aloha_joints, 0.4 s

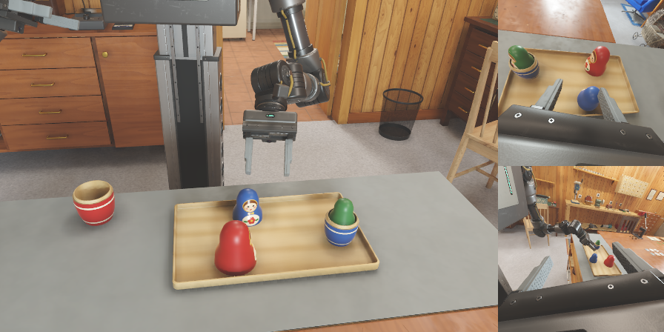R joints 22 44 5 135 -67 27 -129, 378 -168 1109, 5 98 -17, 92 2 40, 110. L joints 1 21 -12 124 -11 -68 -147, 532 262 863, 80 -3 -60, -4 -100 0, 66. Torso joints 742. Camera 1201 239 1292, -84 -2 -54, -3 100 2
[0.015, 0.364, -0.216, 2.169, -0.194, -1.192, -2.566, 0.60, 0.390, 0.775, 0.082, 2.361, -1.176, 0.471, -2.258, 1.00, 0.742]

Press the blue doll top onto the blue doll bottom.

[0.005, 0.344, -0.376, 2.163, 0.107, -1.171, -2.802, 0.60, 0.389, 0.775, 0.081, 2.361, -1.176, 0.469, -2.259, 1.00, 0.743]
